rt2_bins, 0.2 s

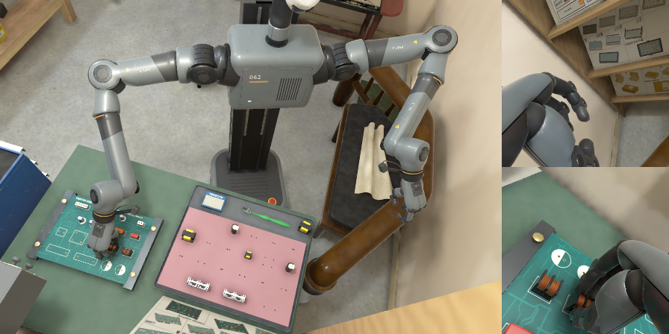R 517 -548 44, 0 3 -100, 91 -42 -2, 15, tips 17 30 124, 25 60 125, 6 62 124, -13 42 57. L 511 378 183, 1 0 -100, -97 -26 -1, 11, tips 17 -28 107, 26 -65 109, 6 -44 75, -13 -40 66. Base. Camera 863 -225 1164, -48 13 -87, 11 99 8

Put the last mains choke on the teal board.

0 127 128 127 128 128 128 254 127 122 130 129 132 129 128 132 129 128 128 128 128 128 128 128 128 128 226 128 128 128 128 128 128 128 128 128 128 128 128 128 128 128
